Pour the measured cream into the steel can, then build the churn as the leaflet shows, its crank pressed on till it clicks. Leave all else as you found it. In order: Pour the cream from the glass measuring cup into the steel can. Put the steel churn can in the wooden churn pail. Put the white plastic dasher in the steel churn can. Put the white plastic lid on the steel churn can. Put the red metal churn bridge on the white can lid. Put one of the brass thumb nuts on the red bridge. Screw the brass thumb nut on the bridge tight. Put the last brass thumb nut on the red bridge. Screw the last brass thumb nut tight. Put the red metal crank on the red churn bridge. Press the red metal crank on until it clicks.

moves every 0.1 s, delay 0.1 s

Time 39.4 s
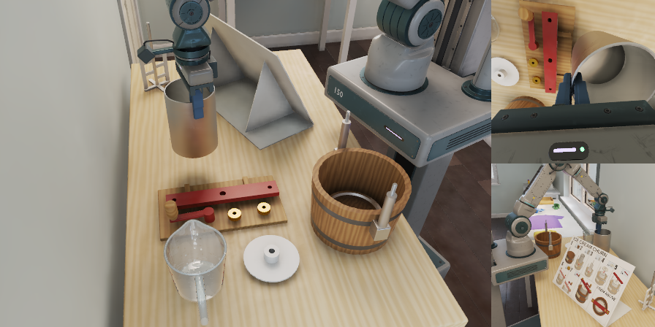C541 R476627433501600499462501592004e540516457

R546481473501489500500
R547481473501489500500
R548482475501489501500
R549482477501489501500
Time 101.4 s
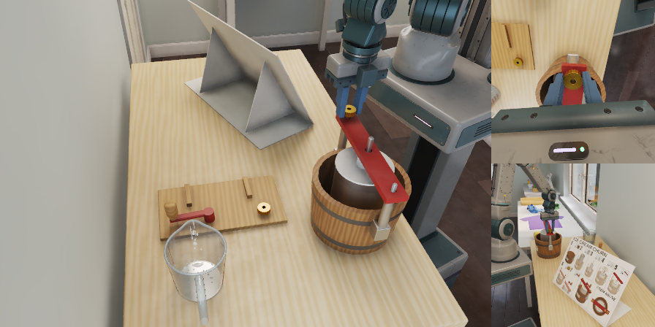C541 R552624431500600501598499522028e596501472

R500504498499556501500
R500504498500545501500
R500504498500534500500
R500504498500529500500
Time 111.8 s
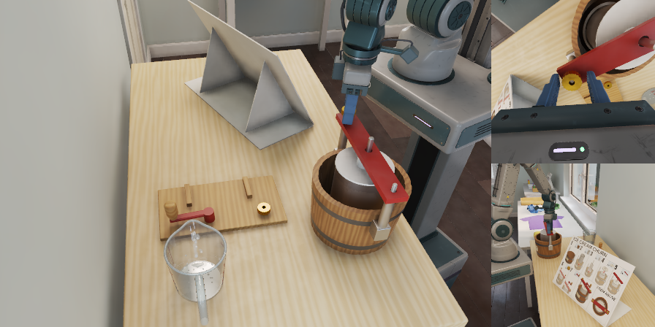C541 R552626431500600500497500400042e588502479

R500500500500462500500
R500500500500484500500
hold
hold
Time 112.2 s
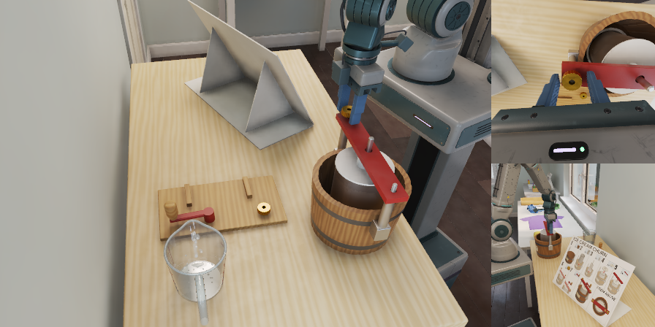C541 R552626431500600500531500405042e587502479

R500500500500501500460
R500500500500500500460
R500500500500500500469
hold
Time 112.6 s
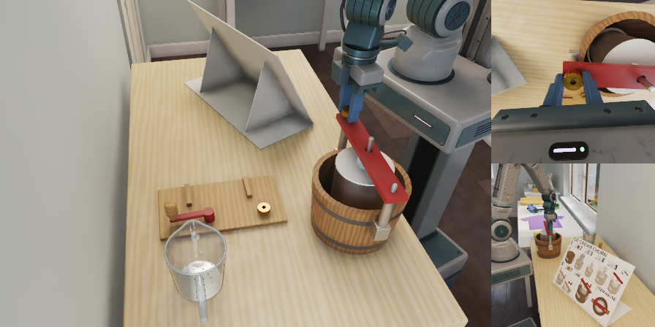C541 R552626431500600500531500405029e587502479

R500500499500509500500
R500500499500530500500
R500500499500548500500
R500500499500556500500
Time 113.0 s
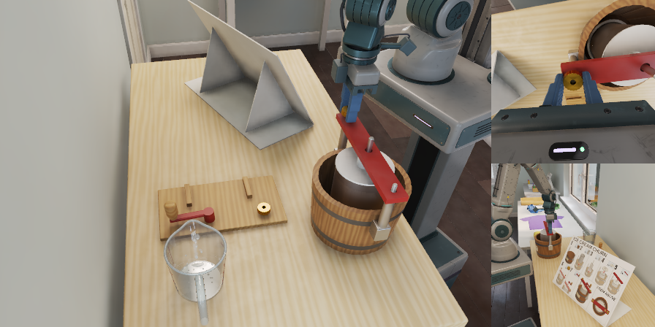C541 R552626431500600500493500400029e588502479

R500500499500557500500
R500500499499557500500
R500500498499558500500
R500500498500558500500
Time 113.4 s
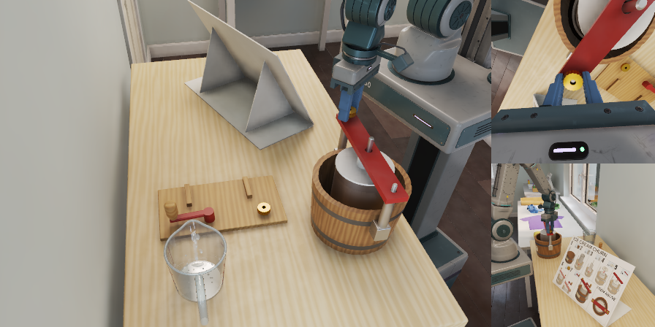C541 R552626432500600500421500438029e589501477

R500500498500557500500
R500500498500557501500
R499500498499557501500
R499500498499557500500
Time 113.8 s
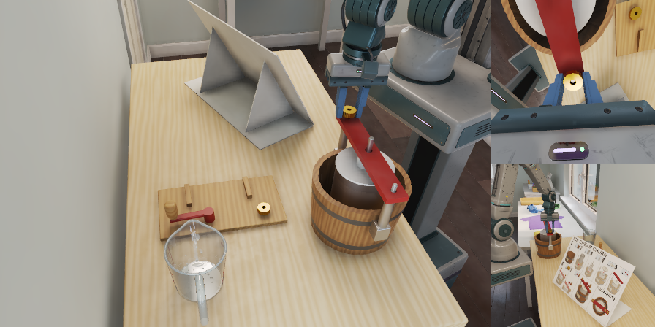C541 R553626432500600501400500507029e591501476

R499500498499558500500
R499500498499558501500
R499500498499557501500
R499500498499557500500
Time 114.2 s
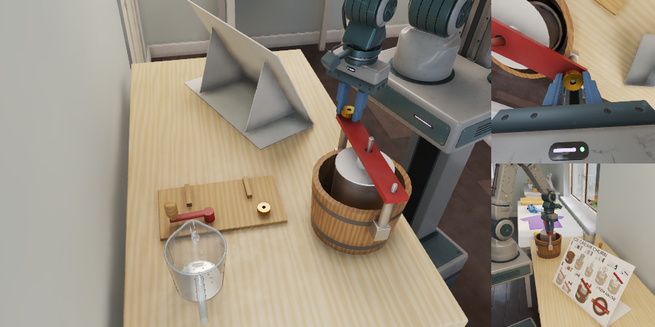C541 R553626431500600500438500578029e592501474

R499500498500557500500
R499500498500558500500
R499500499499558500500
R499500499499557501500
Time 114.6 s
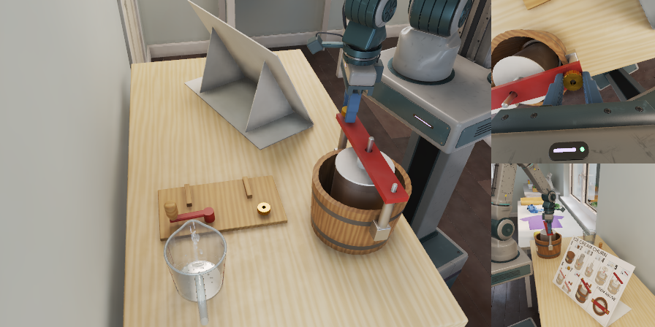C541 R553626431501600500527500596029e594501472

R499500499500557500500
R499500499500557500500
R499500499499557501500
R499500499500557501500
